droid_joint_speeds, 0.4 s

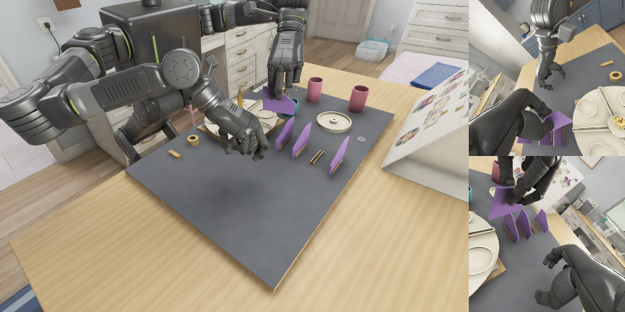R joints 89 51 -72 102 -107 69 -153, 553 -163 969, 0 0 -100, 91 42 0, 50, tips 15 14 124, 24 79 125, 6 80 125, -10 40 66, -21 39 59. L joints 105 19 -80 79 97 -69 -4, 538 -7 1043, 1 1 -100, -41 91 0, 0, tips 14 -39 124, 24 -51 126, 6 -54 125, -10 -41 57, -22 -41 52. Torso joints 231. Base. Camera 839 -500 1341, -51 55 -66, 76 65 -5

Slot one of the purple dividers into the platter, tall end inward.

[0.00, 0.00, 0.00, 0.00, 0.00, 0.00, 0.00, 0.47, 0.000, 0.000, 0.000, 0.000, 0.000, 0.000, 0.000, 0.000, 0.000, 0.000, 0.000, 0.000, 0.000, 0.000, 0.000, -0.24, 0.09, 0.11, 0.27, 0.26, -0.11, -0.70, 1.00, 0.000, 0.000, 0.000, 0.000, 0.000, 0.000, 0.000, 0.000, 0.000, 0.001, -0.003, -0.002, 0.000, 0.000, 0.000, 0.000, 0.000, 0.000, 0.000]
